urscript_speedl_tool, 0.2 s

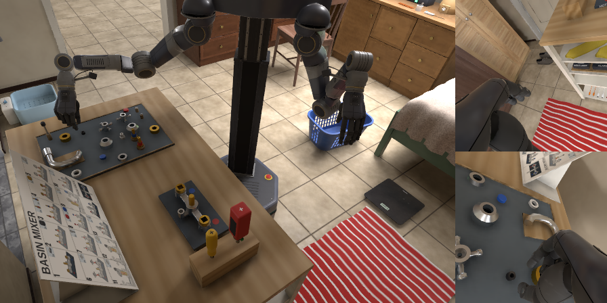R -572 794 951, -1 100 0, 10 0 -99, 14, tips 15 26 125, 15 67 125, 6 43 74, -10 40 66, -22 39 60. L 429 676 824, 0 100 0, 13 0 99, 96, tips 15 12 123, 21 -106 124, 4 -106 125, -13 -107 122, -28 -104 102. Base. Camera 1693, 3 70 72, 100 -4 0

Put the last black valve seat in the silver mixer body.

speedl(in_tool([0.034, 0.008, 0.081, 0.00, 0.00, -0.04]), a=5) # right
rq_move(219) # right
set_thumb([0.000, 0.000, 0.000]) # right
set_index([0.000, 0.000, 0.000]) # right
set_middle([0.000, 0.000, 0.000]) # right
set_ring([0.000, 0.000, 0.000]) # right
set_little([0.000, 0.000, 0.000]) # right
speedl(in_tool([0.000, 0.000, 0.000, 0.00, 0.00, 0.00]), a=5) # left
rq_move(0) # left
set_thumb([0.000, 0.000, 0.000]) # left
set_index([0.000, 0.000, 0.000]) # left
set_middle([0.000, 0.000, 0.000]) # left
set_ring([0.000, 0.000, 0.000]) # left
set_little([0.000, 0.000, 0.000]) # left
set_base([0.000, 0.000, 0.00])
